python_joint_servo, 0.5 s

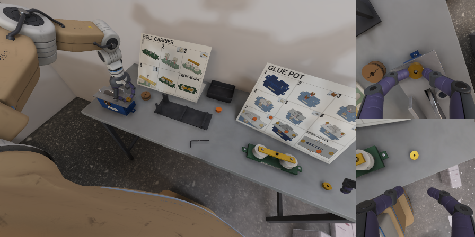R joints -41 133 13 127 -44 -9 -96, 338 -429 984, 20 -14 -97, -40 -91 5, 39, tips 0 -28 146, 0 28 146. L joints 99 42 -126 60 -66 20 86, 456 467 939, 0 0 -100, -91 41 0, 20, tips 0 19 145, 0 -18 145. Torso joints 578. Base. Head 23 53. Camera 87 30 1440, 56 23 -80, 39 -92 0
right.servo_j([-0.721, 2.323, 0.223, 2.213, -0.770, -0.161, -1.679])
right.gripper.move(0.039)
right.move_thumb(0.000, -0.028, 0.146)
right.move_index(0.000, 0.028, 0.146)
left.servo_j([1.722, 0.732, -2.194, 1.051, -1.147, 0.347, 1.508])
left.gripper.move(0.020)
left.move_thumb(0.000, 0.019, 0.145)
left.move_index(0.000, -0.018, 0.145)
torso.move(0.578)
base.move(0.000, 0.000, 0.000)
head.move(0.399, 0.920)

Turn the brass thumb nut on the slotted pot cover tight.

right.servo_j([-0.716, 2.321, 0.222, 2.217, -0.772, -0.162, -1.678])
right.gripper.move(0.040)
right.move_thumb(0.000, -0.029, 0.146)
left.servo_j([1.731, 0.739, -2.198, 1.076, -1.147, 0.337, 0.311])
left.gripper.move(0.006)
left.move_thumb(0.000, 0.003, 0.139)
left.move_index(0.000, 0.006, 0.135)
